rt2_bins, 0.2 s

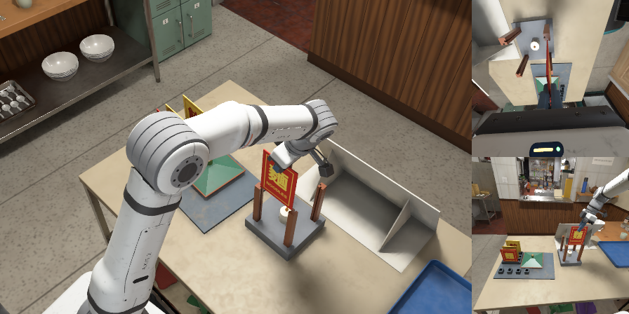R 565 -45 332, 5 34 -94, -99 15 0, 2. Base. Camera -85 -384 1207, 53 38 -76, 59 -81 1

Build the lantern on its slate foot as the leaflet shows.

0 128 128 124 128 128 128 254 128 128 128
